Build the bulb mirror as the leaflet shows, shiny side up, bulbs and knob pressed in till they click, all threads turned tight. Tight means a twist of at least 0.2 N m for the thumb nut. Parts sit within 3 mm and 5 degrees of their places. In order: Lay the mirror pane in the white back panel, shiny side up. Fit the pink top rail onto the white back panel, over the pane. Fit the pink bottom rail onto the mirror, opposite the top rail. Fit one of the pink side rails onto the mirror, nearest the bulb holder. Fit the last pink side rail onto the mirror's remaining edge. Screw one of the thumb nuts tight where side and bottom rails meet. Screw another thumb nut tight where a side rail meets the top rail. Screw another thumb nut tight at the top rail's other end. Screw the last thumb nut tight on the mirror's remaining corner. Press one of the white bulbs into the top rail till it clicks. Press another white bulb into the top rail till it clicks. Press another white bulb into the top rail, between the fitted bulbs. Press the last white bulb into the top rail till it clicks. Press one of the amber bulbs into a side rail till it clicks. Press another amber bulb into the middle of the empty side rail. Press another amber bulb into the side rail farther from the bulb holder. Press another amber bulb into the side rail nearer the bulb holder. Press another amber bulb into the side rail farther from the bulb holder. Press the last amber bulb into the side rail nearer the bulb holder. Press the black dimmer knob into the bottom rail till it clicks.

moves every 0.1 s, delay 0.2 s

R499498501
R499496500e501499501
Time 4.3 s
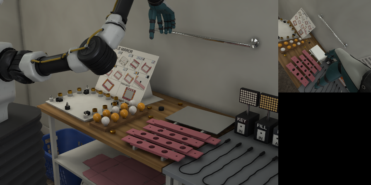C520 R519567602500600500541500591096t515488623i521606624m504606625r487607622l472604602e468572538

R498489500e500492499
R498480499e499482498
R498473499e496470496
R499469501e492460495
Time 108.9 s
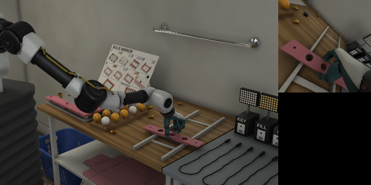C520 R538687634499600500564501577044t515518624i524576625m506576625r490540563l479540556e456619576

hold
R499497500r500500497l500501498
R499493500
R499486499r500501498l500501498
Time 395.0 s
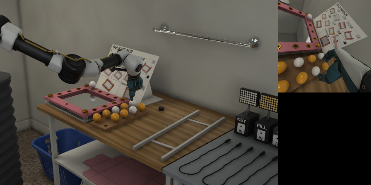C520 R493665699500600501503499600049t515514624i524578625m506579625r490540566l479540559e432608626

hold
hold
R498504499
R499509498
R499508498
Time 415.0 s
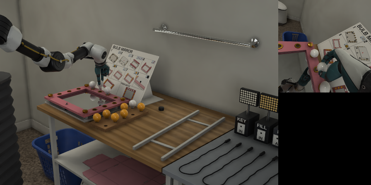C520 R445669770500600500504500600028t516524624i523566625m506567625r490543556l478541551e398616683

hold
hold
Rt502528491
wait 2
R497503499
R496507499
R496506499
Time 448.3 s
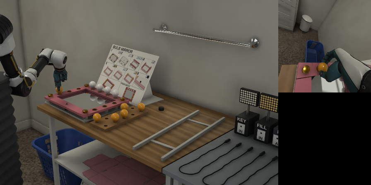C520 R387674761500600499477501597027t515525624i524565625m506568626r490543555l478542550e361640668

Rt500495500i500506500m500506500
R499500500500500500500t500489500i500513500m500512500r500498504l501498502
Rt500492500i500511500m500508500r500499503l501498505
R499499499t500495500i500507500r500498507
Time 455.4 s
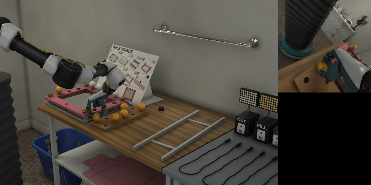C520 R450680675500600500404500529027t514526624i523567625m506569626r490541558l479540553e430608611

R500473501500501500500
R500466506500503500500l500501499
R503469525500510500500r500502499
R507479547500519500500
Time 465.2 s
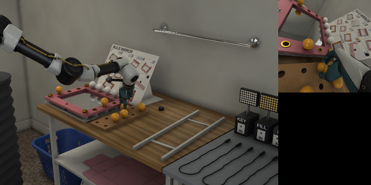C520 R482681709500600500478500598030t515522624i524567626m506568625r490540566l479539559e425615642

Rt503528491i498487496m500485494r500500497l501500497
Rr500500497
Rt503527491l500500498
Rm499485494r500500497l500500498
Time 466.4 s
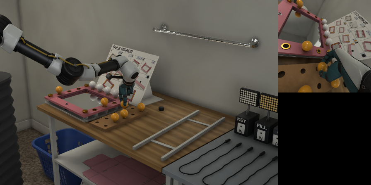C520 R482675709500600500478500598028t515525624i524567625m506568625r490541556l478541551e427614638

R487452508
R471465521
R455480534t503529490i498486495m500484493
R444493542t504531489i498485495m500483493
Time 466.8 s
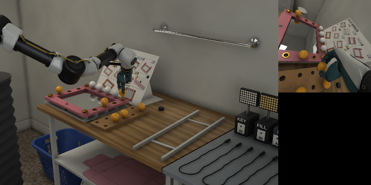C520 R477658713500600500478500598028t515525624i524567625m506568625r490543556l478541551e430611632

R442496545
R442498546
R442498545
R443498545
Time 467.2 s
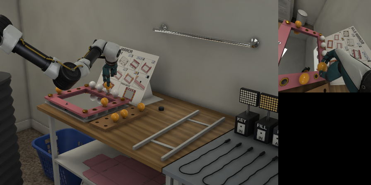C520 R457656728500600500478500598028t515525624i524566625m507568625r490543556l478541551e423619637

R443498544
R443498544
R442498544
R442498544
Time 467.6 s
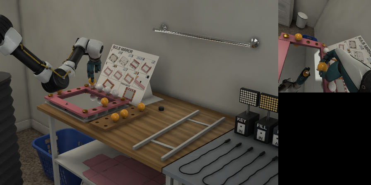C520 R431656748500600500478500598028t515525624i524566625m507568625r490543556l478541551e402631659

R442499544
R446504541t504533488i497485495m499482492
R451511537
R467521525t505534487i497484495m499481492
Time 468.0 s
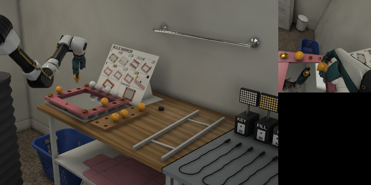C520 R411657763500600499478500598028t515525624i524566625m507568625r490543556l478541551e386632672

R483527512t505538484i497482494m499479490
R495524502
R499515499
R500506499
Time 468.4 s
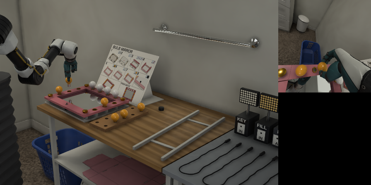C520 R400667772500600499478501597027t515525624i524566625m507568625r490543556l478541551e373631680

hold
Rt505531489i497485495m498482492l500501500
Rt504526491i498488496m498484493
hold
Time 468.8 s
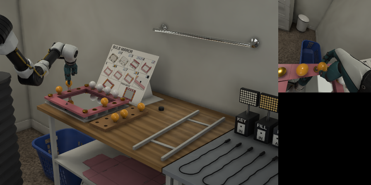C520 R400669772500600500478500597027t515525624i524566625m507569625r490543556l478541551e373631679

hold
hold
hold
hold
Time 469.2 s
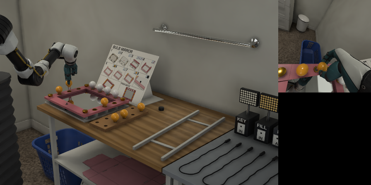C520 R400669772500600500478500598028t516525624i524567625m506568625r490543556l478542551e373631679

R498502499
R497506498
R497507498
R498504499
R499501500
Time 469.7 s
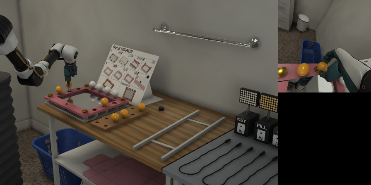C520 R399671772500600500478500597028t516525624i524567625m506568625r490543556l478542551e373631679

hold
Rt501526491i498487496
R499498499
hold
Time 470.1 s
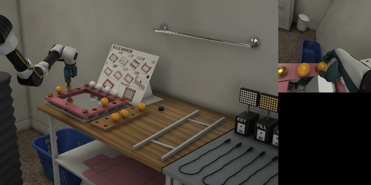C520 R399672772500600500478500597028t516525624i524567625m506568625r490543556l478542551e373632678

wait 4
R499499499
hold
hold
hold
R499503500
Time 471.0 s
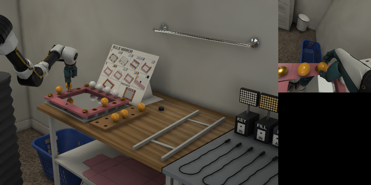C520 R399672772500600500478500598028t515525624i524567625m506568625r490543556l478542551e373632678

R499508500
R499510499
R499508499
R499510499t502529490i498487496m500484493
R499513499t502533488i498485495m500482492
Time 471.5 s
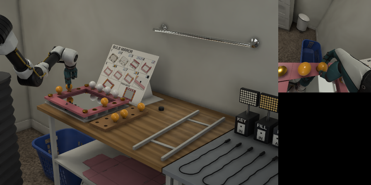C520 R399675772500600500478500598028t515524624i524566625m505568625r490543556l478542551e373632678

R499513499t503537486i498483495m500481492
R499511499t504539484i498482494
R499504499
R499497499i497483494
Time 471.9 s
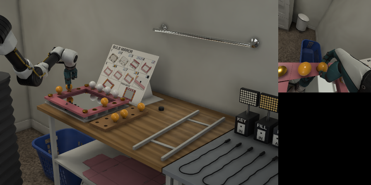C520 R399675772500600501478499598028t515524624i524566624m506567625r490543556l478542551e373631678

R499495499
hold
hold
Rt502530490i498487496m499485494
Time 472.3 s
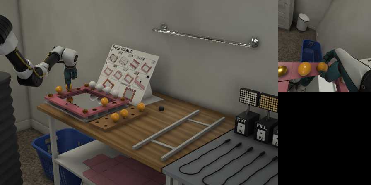C520 R399675772500600499478501598027t516525624i524566625m506568625r490543556l478542551e373632678

Rt501510498i499495499m500495498
Rt500499500i500501500m500501500
Rt500497500i500503500m501503500
Rt500495500i500505500m500505500
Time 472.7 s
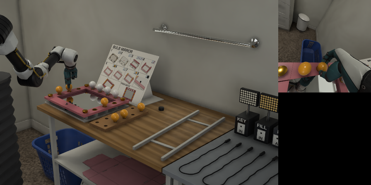C520 R399674772500600500478500598028t516524624i524567625m506568625r490543556l478542551e373632678

Rt500489500i500512500m500511500r500498504l500498503
Rt500491500i500509500m500508500l501497505
Rt499495500r500498507l501497505
Ri499502500r500500504l501499505
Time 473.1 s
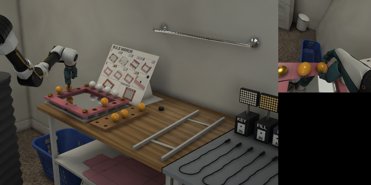C520 R399674772500600500478500598039t516519624i524572625m506574625r490543556l478542551e373632678

Rt500501500r500500502
Rt500501500r500500502l500500503
Rr500500502
hold
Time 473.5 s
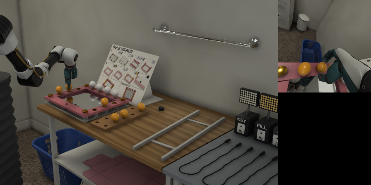C520 R399674772500600500478500598049t515514624i524579625m506579625r490541562l479539558e373632678

Rr500500502
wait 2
R500492499r500499501
R502485496
R512478486
R523477473
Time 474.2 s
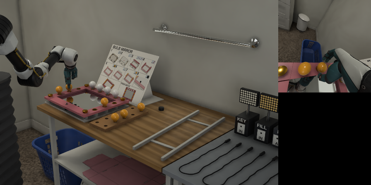C520 R400673772500600500478500598049t515515624i523579625m506579625r490540566l478539559e373632678

R536484460
R543493453
R548498448500500500500
R547498449
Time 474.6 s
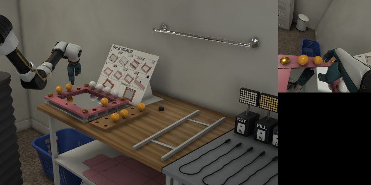C520 R408666763500600500478500598049t515515624i523579625m506579625r490540566l478539559e380635671

R547498449
R547498449
R547499449
R547499448
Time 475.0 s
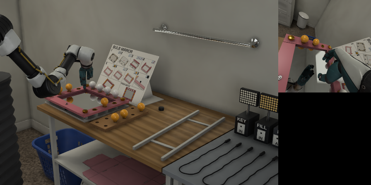C520 R431666740500600500478500598049t515515624i523579625m506579625r490540566l478539559e405634646

R547499449
R547498449
R546498449
R546498449500499500500
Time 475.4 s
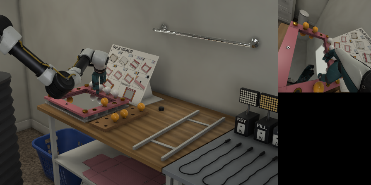C520 R448666722500600500478500598049t515515624i523579625m506579625r490540566l478539559e419625628

R547498449
R547499451
R540501457
R531503466
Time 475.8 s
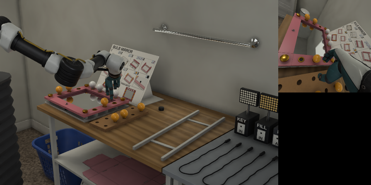C520 R468666702500600500477500597049t515515624i523579625m506579625r490540566l478539559e432604613

R518505478
R508506490
R501505497
hold
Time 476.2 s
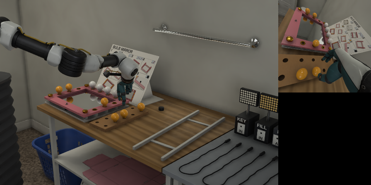C520 R482667688500600501477500597049t515515624i523579625m506579625r490540566l478539559e435596611

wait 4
R498498500
hold
hold
R498498500
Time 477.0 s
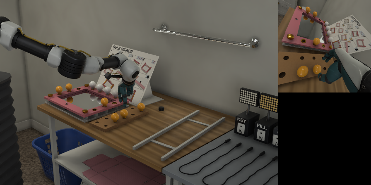C520 R482669687500600500477500597049t515515624i523579625m506579625r490540566l478539559e435598611

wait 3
R499514500
R500529500500501500500
R498532500
R498521500
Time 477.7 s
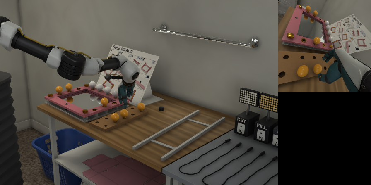C520 R482673687500600500477500597049t515515624i523579625m506579625r490540566l478539559e434600612

R498509500
hold
hold
hold
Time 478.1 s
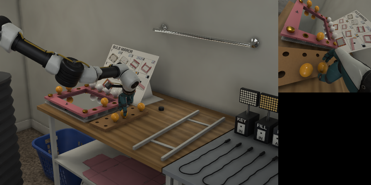C520 R482681687500600500478500598049t515515624i523579625m506579625r490540566l478539559e430608617

hold
R500498500
hold
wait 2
Rt500505500i500495500m500495500
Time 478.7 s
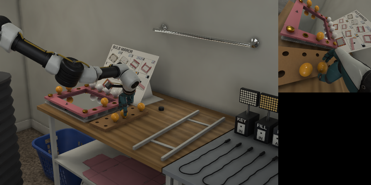C520 R483681687500600500478500598049t515515624i523579625m506579625r490540566l478539559e430608617

hold
Rt500505500m500495500
R499498499t500504500i500496500m500495500
Rt500504500i500496500m500495500
Ri500496500m500495500
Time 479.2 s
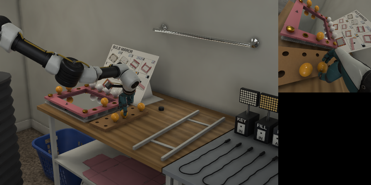C520 R483681687500600500478500598040t515519624i523574625m506574625r490540566l478539559e430608617

Rt500504500i500496500m500495500
Rt500499500i500496500m500499500
R498498500i500496500
Rt500502500i500501500m500498499
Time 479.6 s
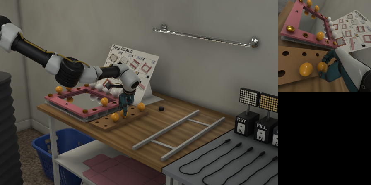C520 R483681687500600500478500598033t515522624i523570625m506569626r490540566l478539559e430608617

Rt501518496i499495499m500491497r500500498l501500499
Rt503530491i499489497m500486495r500500497l501500497
Rt502530490i499487496m499485494
Ri498486496m499484494r500500497
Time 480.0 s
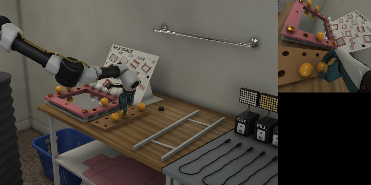C520 R483681687500600500478500598031t515522624i523569625m506568625r490540566l479539559e430608617

Rt502528491i498485496r500500497l501501497
Rt503529490m500483493
Rt503530490m500483493r500500497
Rt503531489i498485495r500500497l500500498
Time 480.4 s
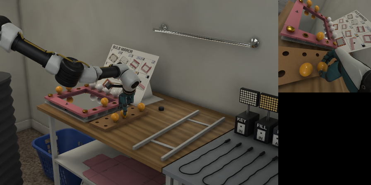C520 R483681687500600500478500598028t515525624i524567625m506568626r490540562l479539555e430608617

Rt503532488m499482492l500500498
Rr500501497
R498499500t503533488i498484495m500481492l500501499
Rt504534487m500481492l500501499
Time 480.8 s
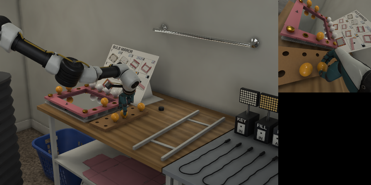C520 R483681687500600500478500598027t515525624i524567625m505568626r490540558l479540552e431608617

Rr499501499
Rt504538484i497482494m499479490l500501499
Rr499502499
hold
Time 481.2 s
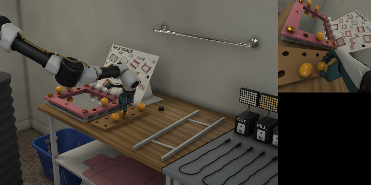C520 R483681687500600500478500598027t515525624i524567625m506568626r490541557l479541551e430608617

R498497500t505538484
R499494500
R499489500
R499483500
R498473500
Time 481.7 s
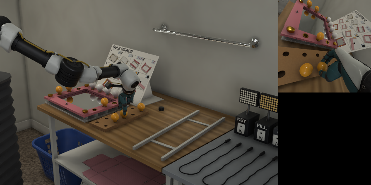C520 R483680687500600500478500598027t515525624i524567625m506568626r490543556l478542551e431608616

R498464500
R496456500500499500500
R490454502500496500500
R471463510500489500500
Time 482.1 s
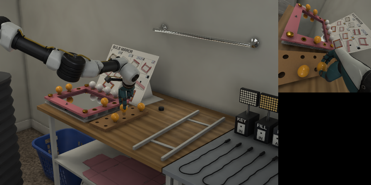C520 R483669687500600500478500598027t515525624i524567625m506568626r490543556l478542551e435595610

R452476517500482501500
R438488522500477501500
R436496523500475500500
R438505522500475500500
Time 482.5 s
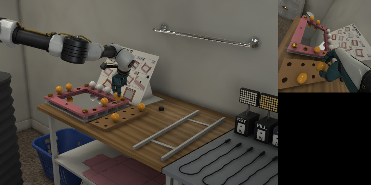C520 R473657691500600500465500594027t515525624i524567625m506568626r490543556l478542551e438582608

R446513519500479500500
R464522514500486501500i497481493m500478490
R482526507
R494523502500498501500
